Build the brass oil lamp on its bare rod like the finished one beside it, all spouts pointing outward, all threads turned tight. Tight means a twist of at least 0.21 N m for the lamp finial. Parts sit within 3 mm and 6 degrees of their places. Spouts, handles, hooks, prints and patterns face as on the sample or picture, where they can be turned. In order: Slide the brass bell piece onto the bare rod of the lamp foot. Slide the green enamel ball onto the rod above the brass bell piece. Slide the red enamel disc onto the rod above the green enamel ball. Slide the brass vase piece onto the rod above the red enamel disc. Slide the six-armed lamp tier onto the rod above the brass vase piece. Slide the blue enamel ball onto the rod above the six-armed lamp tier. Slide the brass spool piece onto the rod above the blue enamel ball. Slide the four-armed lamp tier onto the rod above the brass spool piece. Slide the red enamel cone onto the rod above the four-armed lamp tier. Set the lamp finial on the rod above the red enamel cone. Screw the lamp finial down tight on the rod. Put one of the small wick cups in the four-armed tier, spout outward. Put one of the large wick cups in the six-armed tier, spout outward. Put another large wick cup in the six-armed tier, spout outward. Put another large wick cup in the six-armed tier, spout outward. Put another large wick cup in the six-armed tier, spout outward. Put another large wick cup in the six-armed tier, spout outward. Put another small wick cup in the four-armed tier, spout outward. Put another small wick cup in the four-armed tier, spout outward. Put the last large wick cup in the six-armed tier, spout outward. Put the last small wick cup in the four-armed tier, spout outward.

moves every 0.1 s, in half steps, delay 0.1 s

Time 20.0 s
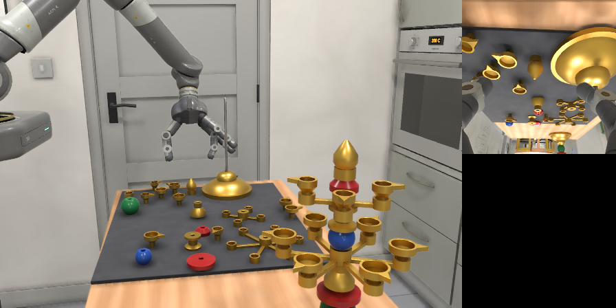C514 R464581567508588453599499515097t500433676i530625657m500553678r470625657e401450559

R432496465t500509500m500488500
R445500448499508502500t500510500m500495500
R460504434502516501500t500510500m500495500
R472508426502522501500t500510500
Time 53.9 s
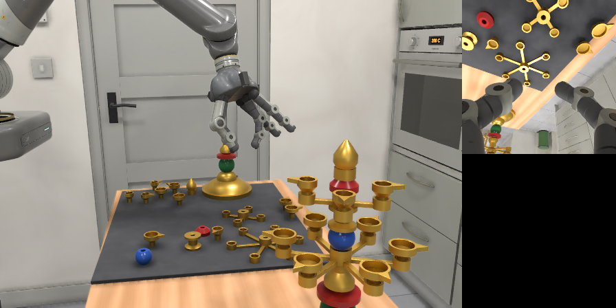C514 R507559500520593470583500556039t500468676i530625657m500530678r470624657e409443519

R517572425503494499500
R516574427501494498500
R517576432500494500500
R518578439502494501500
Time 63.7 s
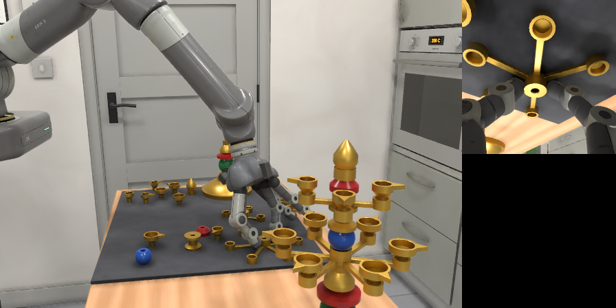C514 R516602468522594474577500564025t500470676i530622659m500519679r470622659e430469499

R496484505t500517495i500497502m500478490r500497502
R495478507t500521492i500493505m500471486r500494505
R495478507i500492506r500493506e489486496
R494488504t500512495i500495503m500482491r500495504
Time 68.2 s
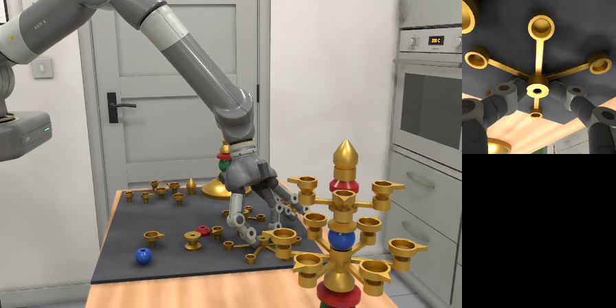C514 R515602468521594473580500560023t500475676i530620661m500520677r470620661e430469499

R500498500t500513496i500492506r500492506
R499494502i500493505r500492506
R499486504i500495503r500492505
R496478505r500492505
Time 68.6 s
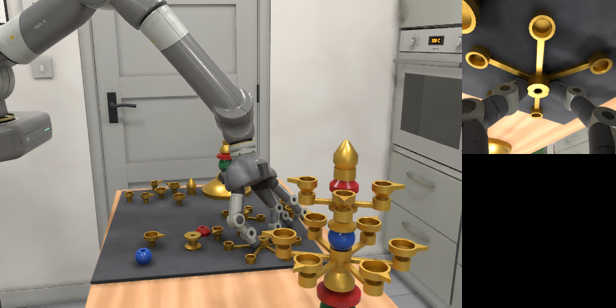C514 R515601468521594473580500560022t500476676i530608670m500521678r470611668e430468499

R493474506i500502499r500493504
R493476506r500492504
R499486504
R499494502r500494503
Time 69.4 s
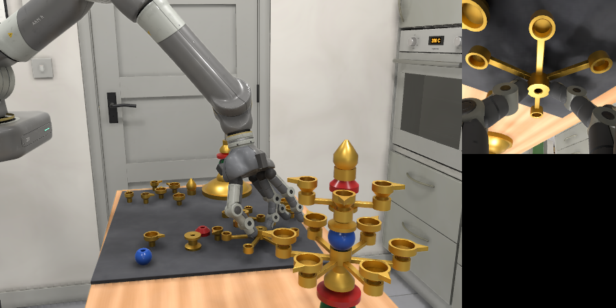C514 R514597469521594473580500560022t500476676i530604673m500521678r470594676e428465500

R497484503500498500500
R492468510500496500500
R489444526500490500500
R485428541500482500500
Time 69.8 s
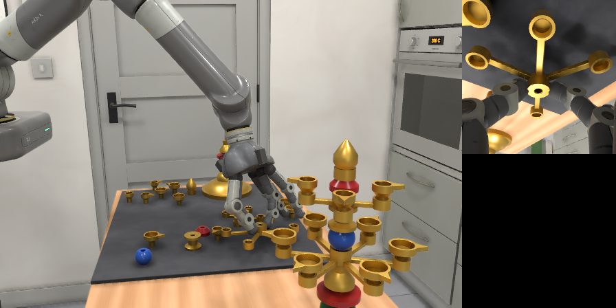C514 R513592471521594473579500562022t500476676i530603674m500521678r470594676e424460501

R486418555500478500500
R489420566500478500500
R493424576500478500500
R494430581499478502500
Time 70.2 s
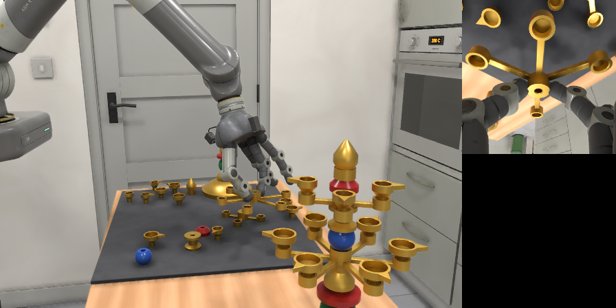C514 R511575484526594477567500574022t500476676i530603674m500521678r470594676e414448504

R496432581501482503500
R498432582502484501500
R496430580500488500500
R496428580500490500500
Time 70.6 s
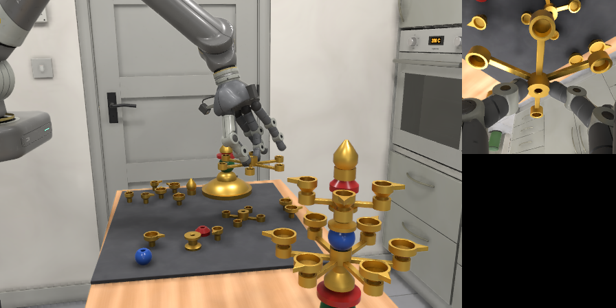C514 R510560502529594481556500583022t500476676i530603674m500521678r470594676e406441509

R495426577500492500500
R493424576500494500500
R492424576499496502500
R487426576501496503500
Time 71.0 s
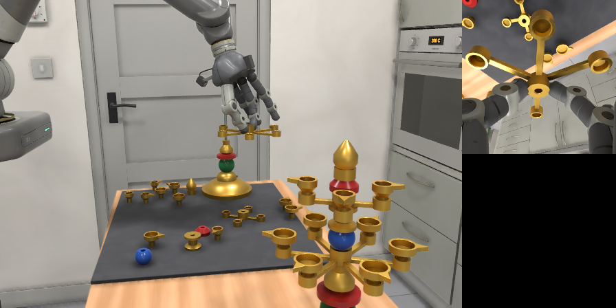C514 R509544519530594482551500586022t500476676i530603674m500521678r470594676e400437515

R483430577502494501500
R476436578500494500500
R469444585500490500500
R463454589500484500500
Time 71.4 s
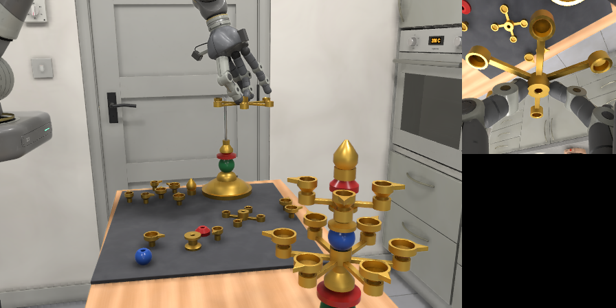C514 R505530536530594484547500588022t500476676i530603674m500521678r470594676e393433519

R458470585500478500500
R457486578500472500500
R466506558500474500500
R481520529500480500500
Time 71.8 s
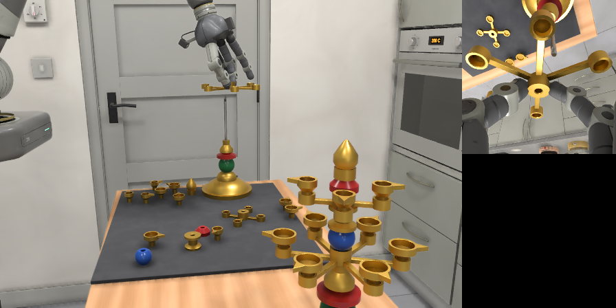C514 R497525553532594489533500594022t500476676i530603674m500521678r470594676e388431522

R491518512502488501500
hold
hold
hold
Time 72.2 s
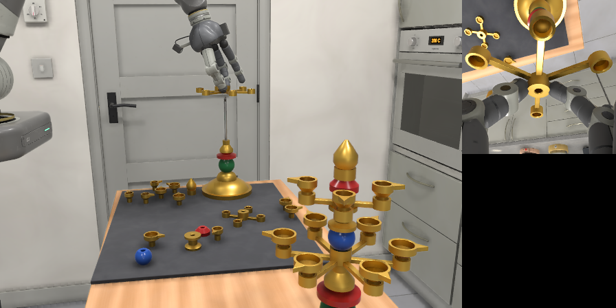C514 R494528557533594492523500597022t500476676i530603674m500521678r470594676e387430521

R501508498
R501516498
R500516500
R499512502
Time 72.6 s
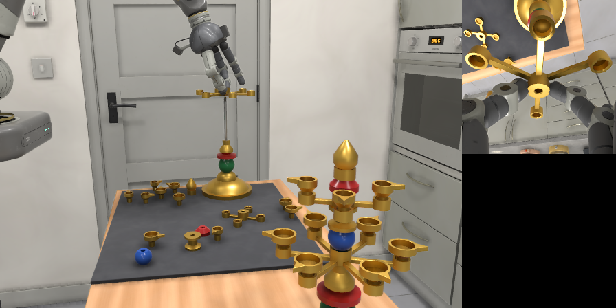C514 R494530557533594492524500597022t500476676i530603674m500521678r470594676e388430522

hold
hold
hold
hold
hold
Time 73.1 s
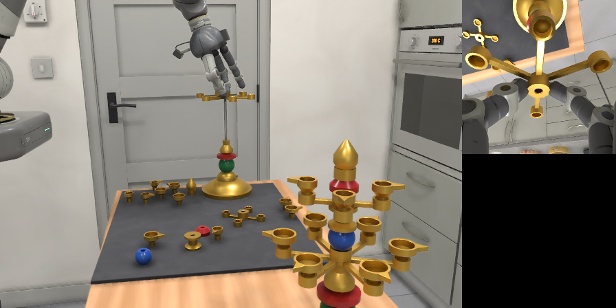C514 R494532557533594492524500597022t500476676i530603674m500521678r470594676e389431522

R499514497
R499532497
R500554500
R499572502
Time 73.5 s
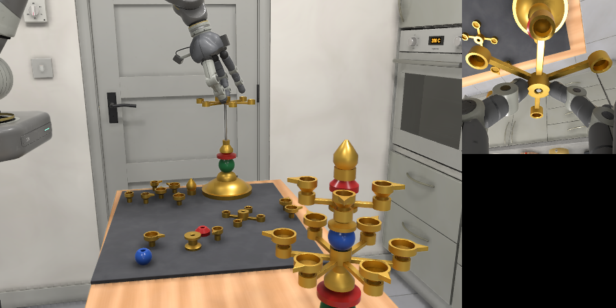C514 R494539557533594492524500597022t500476676i530603674m500521678r470594676e391432522

R500584500
R500584500
R498568499
R498550499
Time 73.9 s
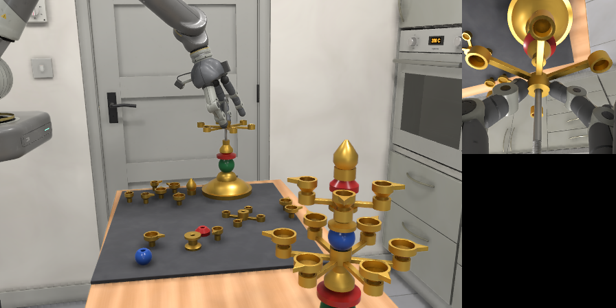C514 R494555557533594492524500597022t500476676i530603674m500521678r470594676e397435524

R497530501
R500518500
hold
hold
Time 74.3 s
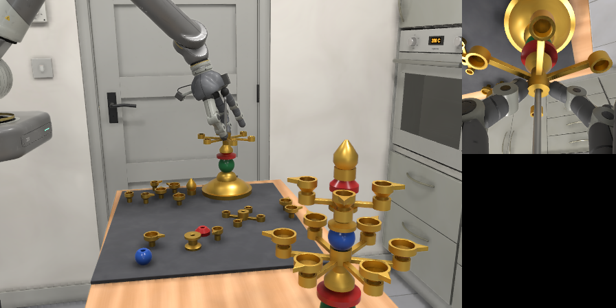C514 R494562557533594492524500597022t500476676i530603674m500521678r470594676e401438526

hold
R498498499
hold
R500500500t500506498i500503498m500491497
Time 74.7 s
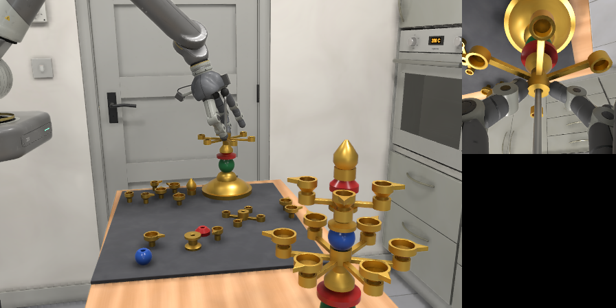C514 R494562557533594492524500597022t500476676i530603674m500521678r470594676e401438526

R500500500t500499500i500501500m500499500
Rt500498500m500501500
Rt500497500m500503500
Rt500497500i500500501m500504500
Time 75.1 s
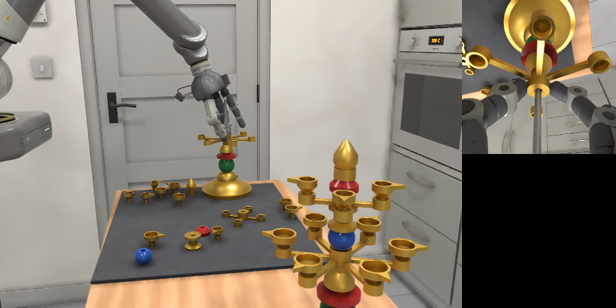C514 R494562557533594492524499597027t500473676i530603673m500523678r470594676e401438526

Rt500495500i500506496m500506500r500509496
Ri500512492r500519490
Ri500516488r500517490
Ri500514490r500518488
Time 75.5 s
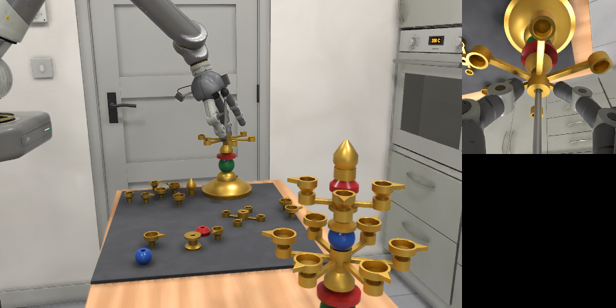C514 R494562557533594492524499597037t500469676i530612668m500529678r470609668e401438526

R493492502i500507495r500514490
R480480503i500505496
R457466508499498502500t500496500i500505495m500505500r500505496
R433456509499494502500i500505496
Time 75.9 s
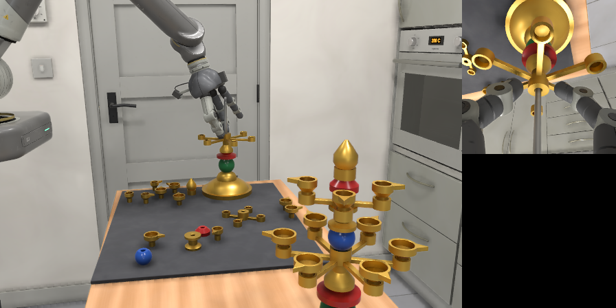C514 R491559558533594492523499597038t500468676i530619662m500529678r470623659e399437525

R429466485501488504500i500505496
R441486440501480509500m500501500r500501499
R457506408500476511500
R469518397500478511500i500502498
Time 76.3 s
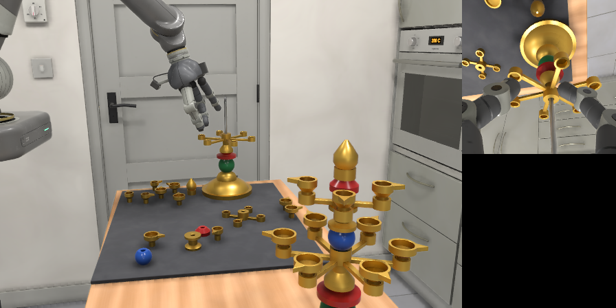C514 R476554548530595497509500600046t500465676i530624658m500534678r470624657e384428518

R474524397500480511500
R476526397501482509500
R478530398501482509500
R477534400499480508500
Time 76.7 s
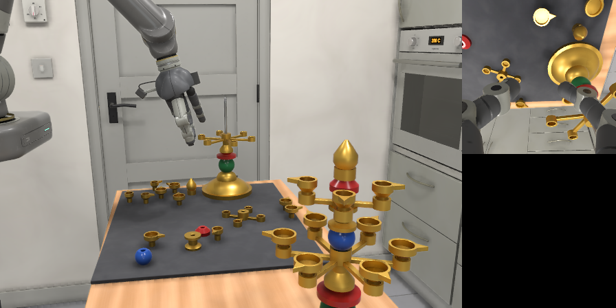C514 R470560525523597502494500600046t500465676i530625657m500534678r470625657e382428508

R477536400499480508500
R476538404498480510500
R476542404497480509500
R476544404497480509500e519516443
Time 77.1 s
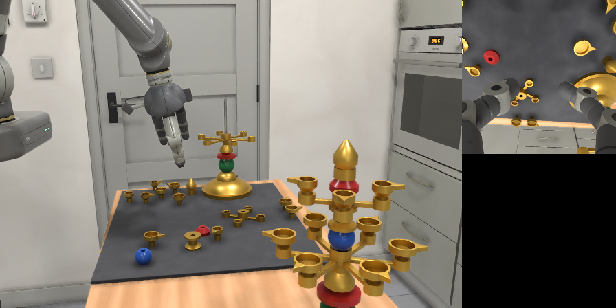C514 R465569504516599504479500598046t500465676i530625657m500534678r470625657e384430498

R477542404497480509500
R479540405497480508500
R479538405497482508500
R480536403495482507500
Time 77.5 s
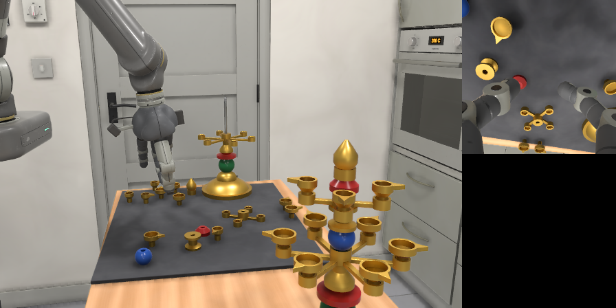C514 R460578482510599505464499593046t500465676i530625657m500534678r470625657e388435485

R481536401495482507500
R483538402495482507500
R483540407495482507500
R485544412495482507500
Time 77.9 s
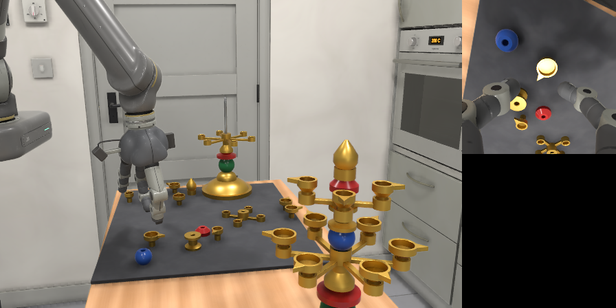C514 R455587461504600503450499587046t500465676i530625657m500534678r470625657e391442472

R489542430494482504500
R494538457494486504500
R497526484497490503500
R501510498
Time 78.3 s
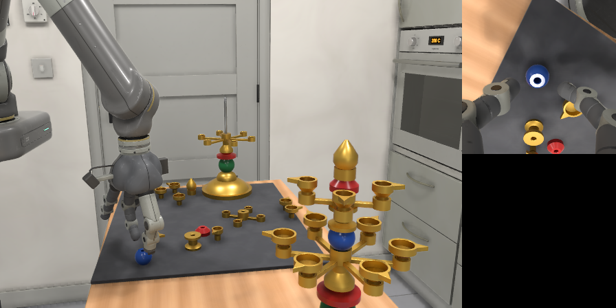C514 R454595450500600501441499581046t500465676i530625657m500534678r470625657e395448465

hold
hold
hold
R500516500
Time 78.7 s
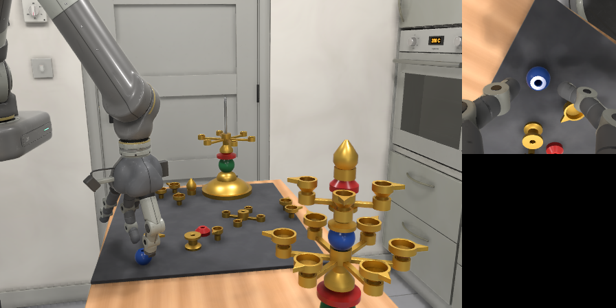C514 R454595450500600500441500581046t500465676i530625657m500534678r470625657e395448466

R500530500t500505500m500495500
R500534500t500506500
R502530501t500506500m500495500
R499516502t500506500m500495500
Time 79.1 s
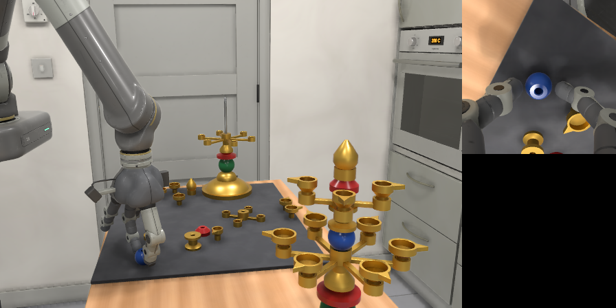C514 R454601450500600500441500581038t500469676i530625657m500530678r470625657e397451464

R499504502t500506500m500495500
Rt500500499m500495500
R500500500t500503499i500499501m500496499r500499501
Rt500507498i500495504m500491497r500495504
Rt500511497i500493506m500486495r500493506
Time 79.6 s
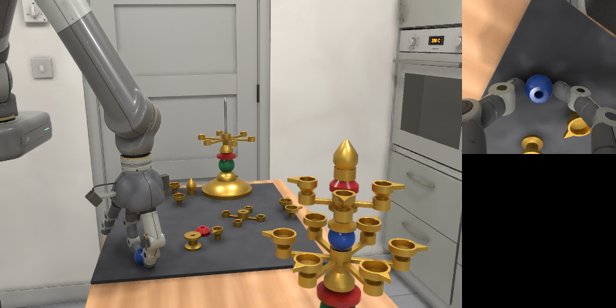C514 R454602450500600500441500581031t500471676i530624657m500526678r470624657e399452464

R500496500t500511497i500493506m500486495r500492506
R499482502t500511496i500492506m500485495r500492506
R502462507i500492506r500492506
R507440528t500511497i500492506r500492505
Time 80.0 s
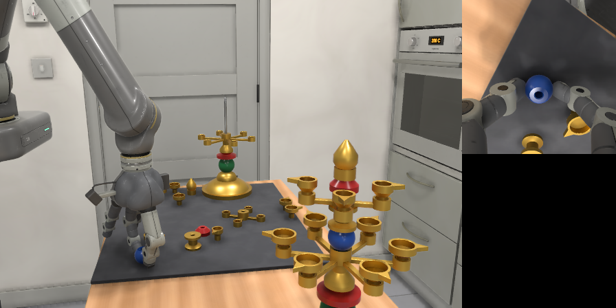C514 R454600450500600500441500581029t500473676i530615665m500525678r470615665e397450465

R513426552i500492505r500492505
R519426571i500492505r500492505
R524434581499498502500i500493504r500492505
R525442588i500493504r500492505
